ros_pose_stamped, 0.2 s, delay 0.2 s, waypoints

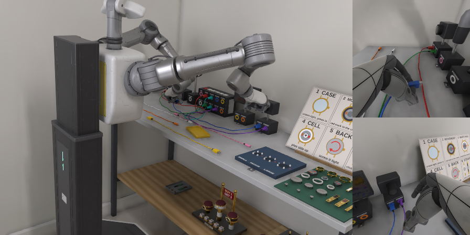R 646 -280 146, 40 42 -81, 72 -70 0, 22, tips 15 24 122, 17 77 124, 7 47 80, -11 44 71. L 629 275 33, 55 16 -82, 28 -96 0, 0, tips 18 -39 122, 19 -62 124, 7 -48 70, -11 -45 62. Base. Camera -718 -1358 655, 60 73 -32, 78 -62 6
right_pose: {position: {x: 0.6459, y: -0.2796, z: 0.1459}, orientation: {x: -0.878, y: -0.369, z: -0.281, w: 0.120}}
right_gripper: {position: 0.0222}
right_thumb: {thumb_x: 0.0153, thumb_y: 0.0238, thumb_z: 0.1221}
right_index: {index_x: 0.0170, index_y: 0.0772, index_z: 0.1236}
right_middle: {middle_x: 0.0071, middle_y: 0.0472, middle_z: 0.0800}
right_ring: {ring_x: -0.0108, ring_y: 0.0437, ring_z: 0.0711}
left_pose: {position: {x: 0.6287, y: 0.2746, z: 0.0330}, orientation: {x: -0.944, y: -0.135, z: -0.299, w: 0.041}}
left_gripper: {position: 0.0000}
left_thumb: {thumb_x: 0.0178, thumb_y: -0.0392, thumb_z: 0.1220}
left_index: {index_x: 0.0190, index_y: -0.0620, index_z: 0.1240}
left_middle: {middle_x: 0.0071, middle_y: -0.0479, middle_z: 0.0696}
left_ring: {ring_x: -0.0107, ring_y: -0.0447, ring_z: 0.0622}
base: {forward: 0.0000, left: 0.0000, turn_left: 0.000}

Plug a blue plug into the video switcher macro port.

right_pose: {position: {x: 0.6466, y: -0.2793, z: 0.1462}, orientation: {x: -0.878, y: -0.369, z: -0.281, w: 0.120}}
right_gripper: {position: 0.0218}
right_thumb: {thumb_x: 0.0154, thumb_y: 0.0237, thumb_z: 0.1221}
right_middle: {middle_x: 0.0071, middle_y: 0.0469, middle_z: 0.0795}
right_ring: {ring_x: -0.0108, ring_y: 0.0438, ring_z: 0.0712}
left_pose: {position: {x: 0.6287, y: 0.2758, z: 0.0136}, orientation: {x: -0.944, y: -0.135, z: -0.299, w: 0.041}}
left_thumb: {thumb_x: 0.0188, thumb_y: -0.0442, thumb_z: 0.1203}
left_index: {index_x: 0.0200, index_y: -0.0568, index_z: 0.1213}
left_middle: {middle_x: 0.0071, middle_y: -0.0479, middle_z: 0.0695}
left_ring: {ring_x: -0.0106, ring_y: -0.0439, ring_z: 0.0635}
base: {forward: 0.0000, left: 0.0006, turn_left: 0.000}
